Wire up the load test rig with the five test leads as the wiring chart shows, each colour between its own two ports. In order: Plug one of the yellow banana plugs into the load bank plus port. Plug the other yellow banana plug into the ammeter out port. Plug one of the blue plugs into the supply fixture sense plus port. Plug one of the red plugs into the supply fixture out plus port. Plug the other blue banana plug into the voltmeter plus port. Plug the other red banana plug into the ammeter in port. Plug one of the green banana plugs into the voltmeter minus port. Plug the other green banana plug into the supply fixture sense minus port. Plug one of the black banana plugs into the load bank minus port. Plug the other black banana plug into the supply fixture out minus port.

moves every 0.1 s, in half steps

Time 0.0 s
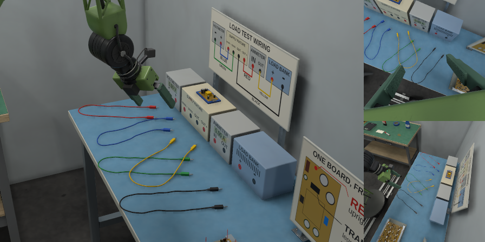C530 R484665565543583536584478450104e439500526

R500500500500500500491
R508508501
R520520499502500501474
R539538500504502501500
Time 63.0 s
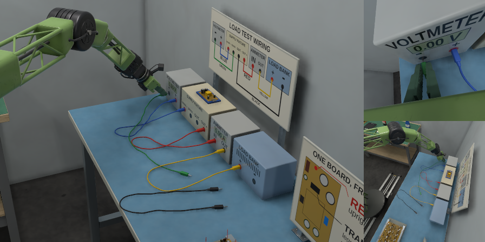C530 R487742730559573534542507410010e415629620

R529500513
R524500509499500502500
R517500506499500504500
R504500501499500502500
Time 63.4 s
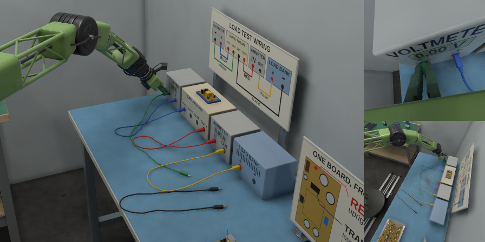C530 R489741731557576533542507410010e417633619

R499500497
R497500497
hold
hold
R500500496500502500512
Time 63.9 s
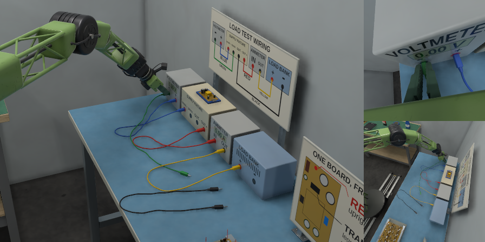C530 R489741731557575533542508410010e416632620

hold
hold
hold
R497490497
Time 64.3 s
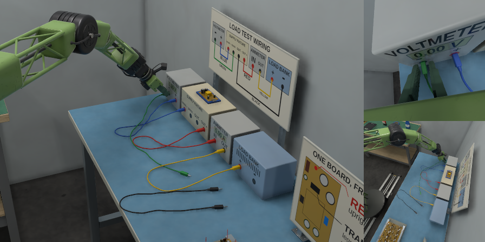C530 R489741731558575533542508410022e416632620

R494470493
R494458470500504500500
R500462434498510499500
R505474403497516501500
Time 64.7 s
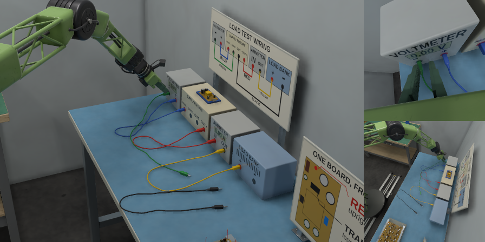C530 R487735726558575532540508409022e416617619

R510486388497522501500
R514492383497526501503
R514494383497526501500
R513496381497526501500
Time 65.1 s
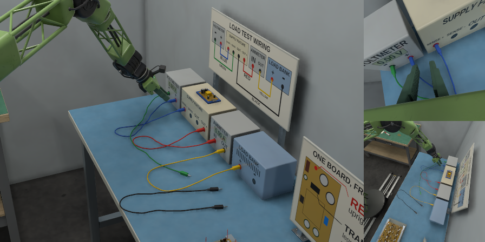C530 R490732699563575520522507403025e420599614

R513498381496528500500
R514500383495528502500
R512504383497526503500
R513504381497526501500
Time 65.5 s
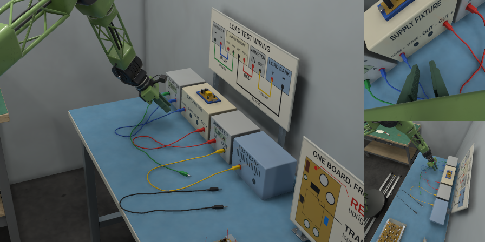C530 R493732673564576506503506400025e424588610

R511506380496528500500
R512508383496528500503
R512508383497526501500
R511510382497526503500
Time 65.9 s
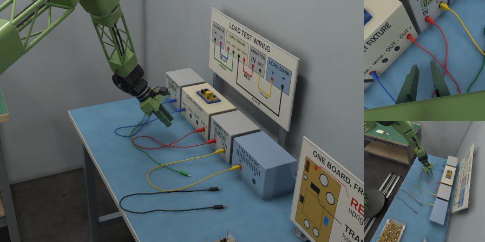C530 R495733651564576494486504401028e430582605

R511510382495528502500
R510512384496528500500
R512514385497526501500
R512512385497526501500
